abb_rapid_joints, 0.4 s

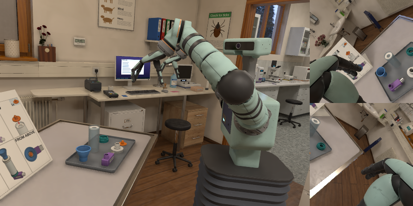R joints 126 73 -71 119 -117 112 -142, 382 -137 321, 0 0 -100, 100 0 0, 81, tips 13 -10 103, 18 89 104, 3 90 105. L joints 114 82 -64 105 132 -114 88, 448 249 345, 0 0 -100, -100 0 0, 81, tips 13 10 103, 18 -89 104, 3 -90 105. Torso joints 297. Base. Camera 364 1076 471, 6 -97 -24, -99 -8 9
T_ROB_R: MoveAbsJ [126.4,73.4,-71.2,119.0,-117.0,112.4,-141.8], vmax, fine, tool0;
T_ROB_R: g_MoveTo 80.6;
T_ROB_R: Set_thumb [12.6,-10.3,103.3];
T_ROB_R: Set_index [17.8,89.0,104.3];
T_ROB_R: Set_middle [3.4,89.6,105.3];
T_ROB_L: MoveAbsJ [114.2,82.1,-64.0,104.6,132.4,-113.6,87.7], vmax, fine, tool0;
T_ROB_L: g_MoveTo 80.6;
T_ROB_L: Set_thumb [12.7,10.3,103.3];
T_ROB_L: Set_index [17.8,-89.0,104.3];
T_ROB_L: Set_middle [3.5,-89.5,105.3];
Set_torso [297.0];
Set_base [0.0,0.0,0.0];

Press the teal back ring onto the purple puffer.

T_ROB_R: MoveAbsJ [126.3,73.5,-71.2,118.9,-117.0,112.4,-141.8], vmax, fine, tool0;
T_ROB_L: MoveAbsJ [114.0,80.6,-65.1,104.9,130.6,-113.3,90.5], vmax, fine, tool0;
T_ROB_L: g_MoveTo 73.2;
T_ROB_L: Set_thumb [12.7,1.3,104.3];
T_ROB_L: Set_index [17.8,-80.0,105.3];
T_ROB_L: Set_middle [3.5,-80.5,105.3];
Set_base [0.1,-0.2,0.0];
